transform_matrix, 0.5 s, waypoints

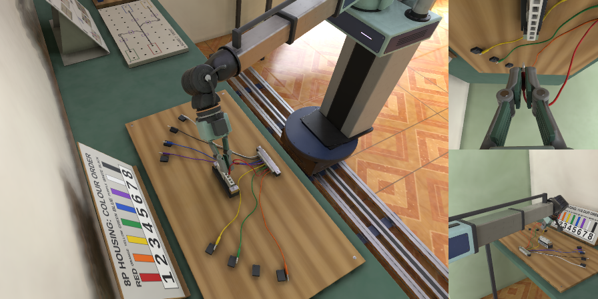R 875 381 114, 1 65 -76, -100 -5 -5, 5. Camera 1098 769 747, -30 -54 -78, -88 47 1
matrix: 0.068 -0.998 0.007 0.875 -0.761 -0.048 0.647 0.381 -0.645 -0.050 -0.762 0.114; gripper: 0.005

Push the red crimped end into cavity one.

matrix: 0.005 -1.000 0.001 0.869 -0.768 -0.003 0.641 0.380 -0.641 -0.004 -0.768 0.085; gripper: 0.000
